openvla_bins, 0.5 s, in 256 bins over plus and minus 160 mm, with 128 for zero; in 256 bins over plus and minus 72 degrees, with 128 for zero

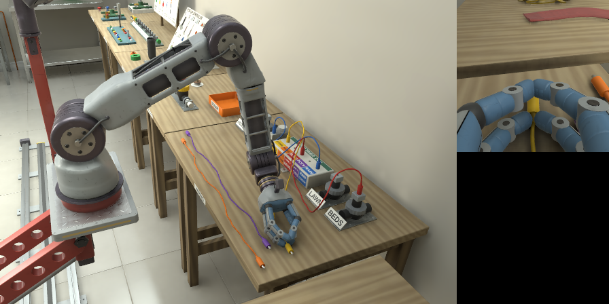R 155 227 1045, 23 81 -55, -96 11 -24, 0, tips 18 -3 145, 18 5 146, -18 8 147, -18 -8 146. Base. Camera 1602, 2 -86 -51

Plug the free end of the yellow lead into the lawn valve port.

141 72 109 141 135 135 0 128 128 128 128 128 128 128 128 128 128 128 128 128 128 128
